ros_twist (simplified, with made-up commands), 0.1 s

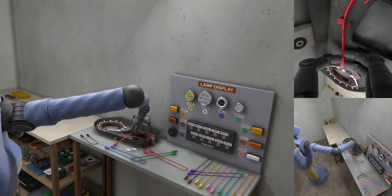R 545 -889 52, 56 13 -82, -74 51 -43, 4, tips 0 -15 159, 15 11 161, -15 13 161. Base. Camera -1273 -595 832, 94 -19 -28, -19 -98 4

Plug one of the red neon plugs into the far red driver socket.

twist: {linear: {x: 0.003, y: -0.010, z: -0.025}, angular: {x: -0.68, y: 0.69, z: 0.49}}
gripper: {position: 0.000}
thumb: {thumb_x: 0.000, thumb_y: 0.000, thumb_z: 0.000}
index: {index_x: 0.000, index_y: 0.000, index_z: 0.000}
middle: {middle_x: 0.000, middle_y: 0.000, middle_z: 0.000}
cmd_vel: {linear: {x: 0.000, y: 0.000}, angular: {z: 0.00}}
